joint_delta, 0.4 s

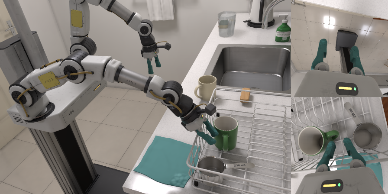R joints -8 62 -3 51 -4 29 11, 738 -110 120, 63 0 -77, 0 -100 -1, 21. L joints 13 7 -1 126 6 43 -25, 393 251 146, 10 -4 -99, -10 -99 3, 60. Torso joints 720. Camera 864 -692 690, -42 72 -55, 90 41 -15

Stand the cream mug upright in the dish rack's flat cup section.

R527290514742504472465529 L565579550428675408232461
